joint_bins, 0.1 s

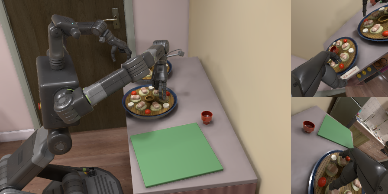R joints 119 -1 -116 59 -66 116 -15, 526 -71 95, 0 0 -100, -41 -91 0, 96, tips 15 -11 123, 23 102 126, 5 101 125, -10 40 66, -21 39 59. L joints 126 84 -98 132 84 -72 36, 401 296 118, -1 0 -100, -97 26 0, 62, tips 15 -8 124, 24 -85 126, 6 -86 126, -10 -40 66, -22 -39 60. Torso joints 200. Base. Camera 54 -1394 1063, 22 78 -58, 95 -31 -5

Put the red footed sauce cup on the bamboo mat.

128 128 128 128 128 128 128 255 128 128 128 128 128 128 128 128 128 128 128 128 128 128 128 128 128 128 128 128 128 128 166 128 128 128 128 128 128 128 128 128 128 128 128 128 128 128 128 128 128 128
